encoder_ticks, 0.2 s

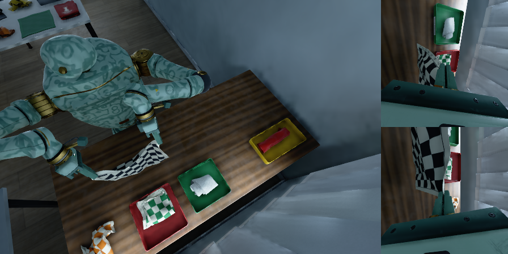R joints 140 48 -103 124 -108 83 -50, 483 -146 352, 48 21 -85, 84 16 52, 2. L joints 108 34 -65 121 132 -140 35, 482 126 350, 50 -1 -87, 86 -17 49, 2. Torso joints 256. Base. Camera 757 117 1005, -37 21 -91, 50 87 0
3646,2599,875,3456,814,2991,1481,2,3276,2433,1305,3422,3555,460,2444,2,256,0,0,2048

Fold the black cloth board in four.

3646,2599,875,3456,814,2991,1481,3,3278,2433,1305,3423,3556,460,2445,3,256,0,0,2048
